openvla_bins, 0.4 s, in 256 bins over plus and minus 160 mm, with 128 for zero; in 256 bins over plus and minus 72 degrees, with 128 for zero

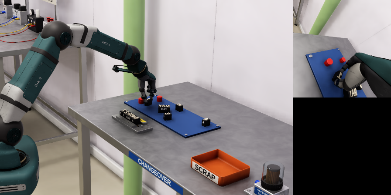R 7 5 1998, 7 96 28, 58 -27 77, 12, tips 14 28 124, 15 66 125, 6 44 66. Camera 736, 2 -94 -34

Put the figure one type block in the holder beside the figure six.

123 116 85 129 134 131 0 128 128 128 128 128 128 128 128 127
